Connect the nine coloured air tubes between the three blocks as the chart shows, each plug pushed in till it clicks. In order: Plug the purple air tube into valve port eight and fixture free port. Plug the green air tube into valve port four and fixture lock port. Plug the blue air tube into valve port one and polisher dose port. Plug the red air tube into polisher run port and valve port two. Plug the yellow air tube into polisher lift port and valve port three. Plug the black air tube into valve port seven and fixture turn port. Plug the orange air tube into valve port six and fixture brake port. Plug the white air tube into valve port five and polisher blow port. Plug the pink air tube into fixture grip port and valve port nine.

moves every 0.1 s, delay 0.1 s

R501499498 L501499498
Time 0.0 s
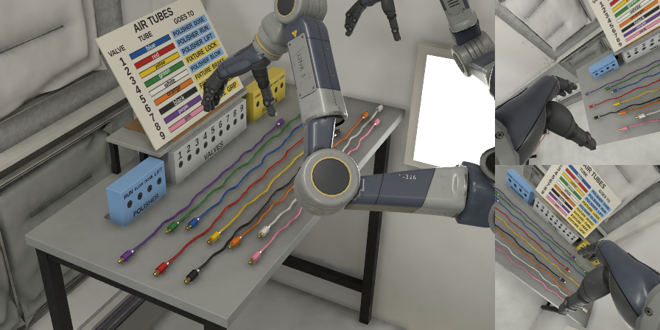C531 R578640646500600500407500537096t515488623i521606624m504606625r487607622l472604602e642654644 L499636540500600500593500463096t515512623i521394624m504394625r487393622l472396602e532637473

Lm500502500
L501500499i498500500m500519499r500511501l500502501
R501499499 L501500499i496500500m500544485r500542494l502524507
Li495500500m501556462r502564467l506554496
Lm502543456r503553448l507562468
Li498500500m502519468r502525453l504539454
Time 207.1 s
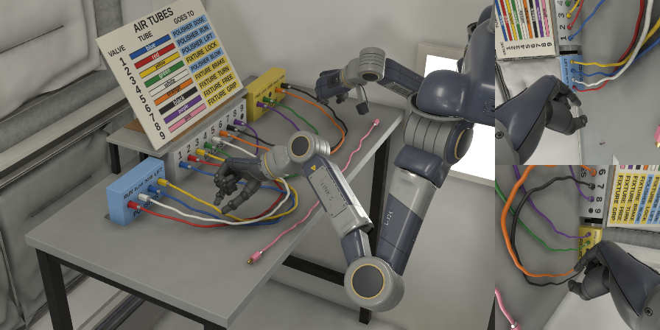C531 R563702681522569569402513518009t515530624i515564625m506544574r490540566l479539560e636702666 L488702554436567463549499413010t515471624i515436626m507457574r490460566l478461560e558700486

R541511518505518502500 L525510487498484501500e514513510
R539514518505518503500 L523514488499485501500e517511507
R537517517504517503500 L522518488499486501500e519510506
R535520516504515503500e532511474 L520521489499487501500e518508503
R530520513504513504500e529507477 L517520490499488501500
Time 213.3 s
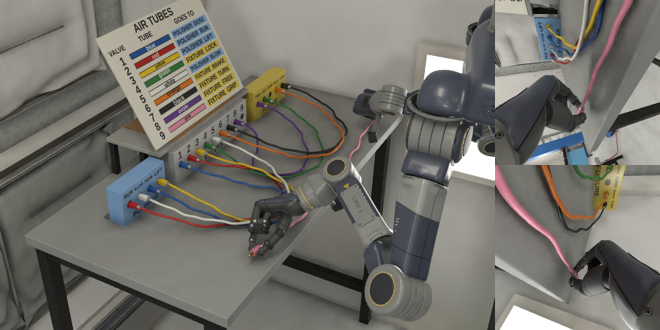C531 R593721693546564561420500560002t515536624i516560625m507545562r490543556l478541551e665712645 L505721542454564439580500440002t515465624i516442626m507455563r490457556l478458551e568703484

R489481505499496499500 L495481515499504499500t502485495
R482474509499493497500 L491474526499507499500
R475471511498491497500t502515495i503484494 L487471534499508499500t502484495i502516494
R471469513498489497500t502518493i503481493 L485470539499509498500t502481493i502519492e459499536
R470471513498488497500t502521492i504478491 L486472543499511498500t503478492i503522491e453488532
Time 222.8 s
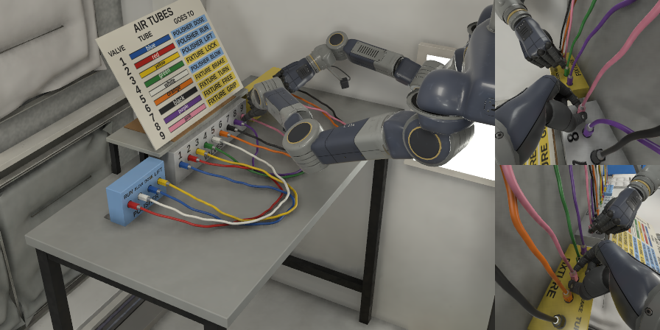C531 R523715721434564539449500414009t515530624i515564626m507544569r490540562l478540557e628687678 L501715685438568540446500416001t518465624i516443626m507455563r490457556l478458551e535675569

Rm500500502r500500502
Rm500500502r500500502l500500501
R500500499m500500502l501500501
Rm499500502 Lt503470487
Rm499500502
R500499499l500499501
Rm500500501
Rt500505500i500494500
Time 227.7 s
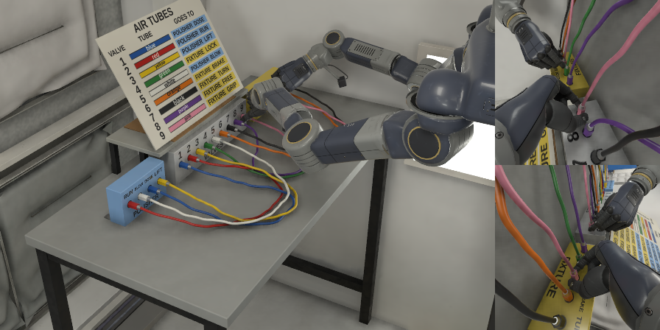C531 R522716721437567540447500415006t516532624i516561626m506545562r490543556l478542550e626686678 L500715685438568539446500416006t518468625i516439626m507455563r490457556l478458551e535675569

Rt499497500i499504499m500499505r500498506l500499504 Lm500501507r500502506l500501504
Rm500499508r500499504l501498504 Lt498501500m500503506r500501504
Rr500497505l500499505 Lm499501507r500503505l501501506
Ri499503500m500500505r500498503 Lm499500505r500502504
R500498498i499503501r500499503l500500503 L500498498t499499500l501501504
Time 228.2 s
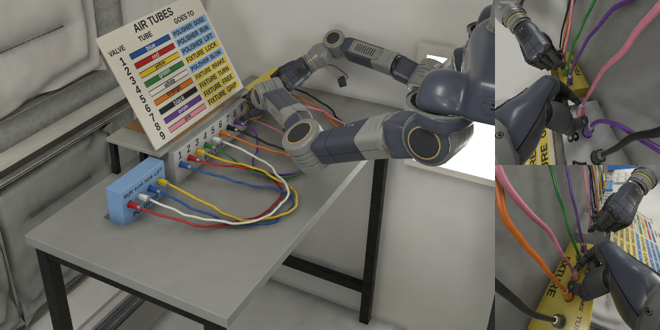C531 R522715721437567540447500415010t515528624i515564625m506543571r490540562l478539556e626686678 L500715685438568540446500416012t516472625i515434626m506457571r490460562l478460556e535675569

R501495498m500500502r500500502l501500502 L501495497
R504489496m500500502 L505488495m500500501r500499501
R508482494r500500502 L508482492m500500501r500499501l500500501
R512477491i500498500r500501501 L509476486500500499500r500499501
R515476490 L508475477499500498500r500499501
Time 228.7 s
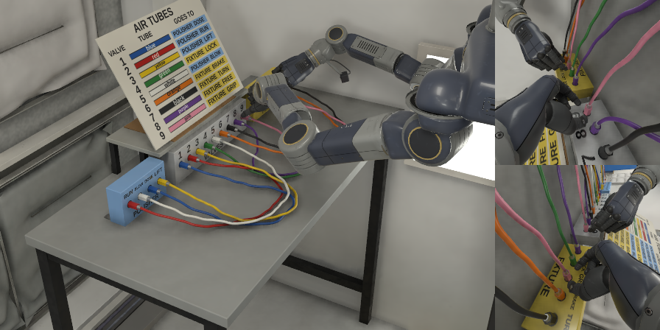C531 R524710720437567540447500415012t515528624i515567626m506543574r490539565l479539559e628686679 L502710683438568540446500416011t515471625i515434626m506457574r490460565l479461559e533674566

R516478488r500501501 L505477467498500497500
R515480487 L500479461498500496500
R513481488 L496481457498500496500e487500466
R513482488 L496482455498500497500e489500464
R514484487 L497483454499500498500e492502464
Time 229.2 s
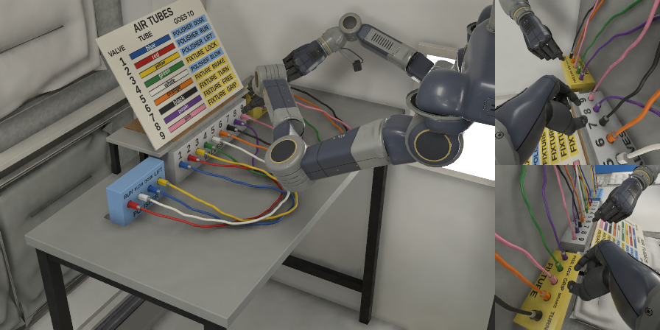C531 R531699714437567540447500415011t515528624i515566626m506543574r491540566l479539559e636688679 L502698664441572537446500416011t515471625i515434626m506457574r491459566l479461560e525675551

R516485487 L498484454e495504464
R516485487e512500501 L498485454e498504463
R516485487e512499501 L498486454500500500500e500505463
R516485487 L498487453501500501500e503506462
R515487487 L498489454501500502500
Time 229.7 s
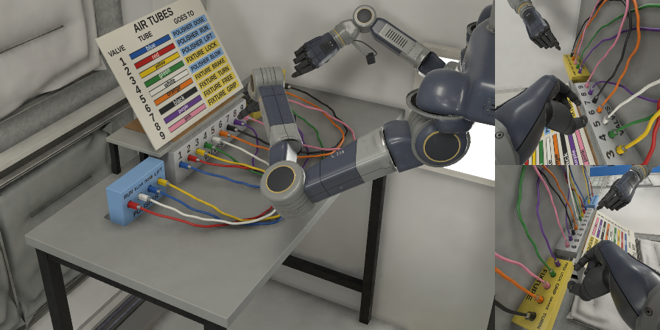C531 R540691707437567540446500416011t515528624i515565626m506543574r491540566l479539559e643689679 L500690639442572537446501416011t515471625i515434626m506457574r491459566l479461560e522677530

R515488487 L498491456501500503500
R513490489 L499493461502500504500
R509493492 L499495472
R506497495 L500497483501500501500
R503499498 L500499493500500501500
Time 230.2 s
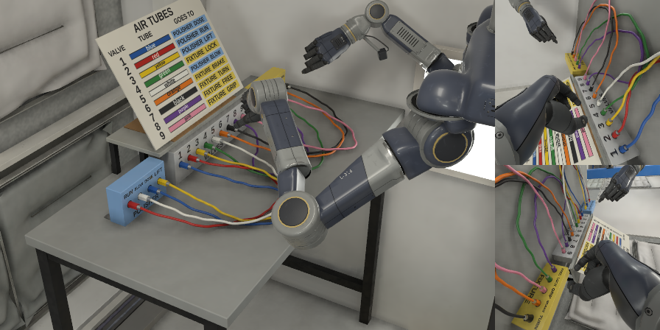C531 R546686701437567540447500415011t515528624i515565626m506543574r491540566l479539559e647690678 L498686620438568540446501416011t515471625i515434626m506457574r491459566l479461560e526682512

hold
hold
hold
hold
hold
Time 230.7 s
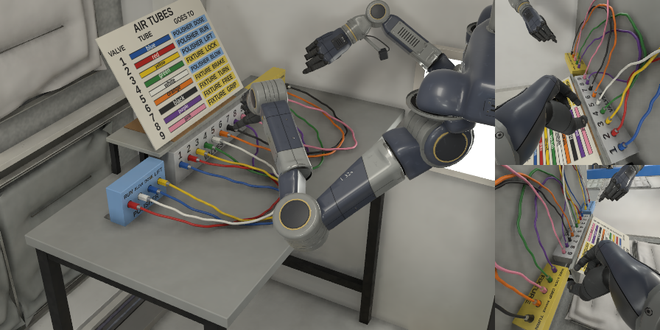C531 R546686701437567540447500415011t515528624i515565626m506543574r491540566l479539559e648690677 L498686619438567540446500416011t515471625i515434626m506457574r491459566l479461560e527683510

R501499499
hold
hold
R501499499
hold
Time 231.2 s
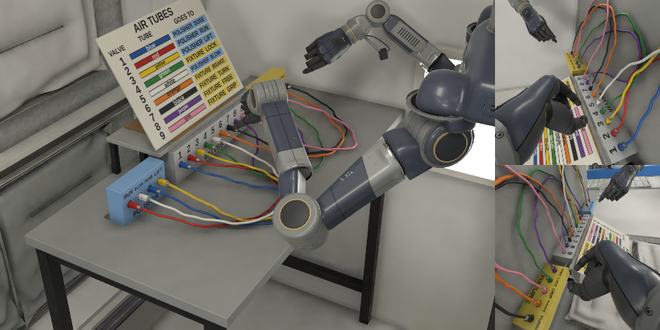C531 R546686701437567540447500415011t515528624i515565626m506543574r491540566l479539559e648690677 L498686619438567540446500416011t515471625i515434626m506457574r491459566l479461560e526683510

hold
hold
hold
hold
R501499499
done
